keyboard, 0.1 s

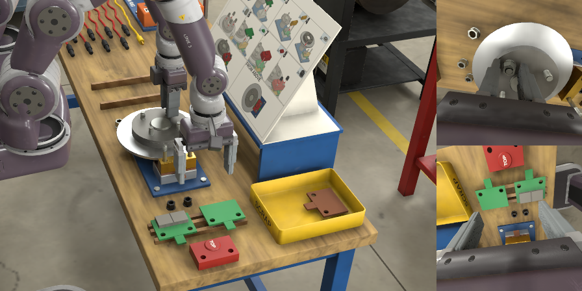R 23 909 1153, 0 100 0, -93 0 -36, 94. L -63 969 1470, 0 100 1, 38 1 -92, 31. Base. Camera 1070, 3 59 81, 100 -6 0

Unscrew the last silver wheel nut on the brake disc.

L> x31
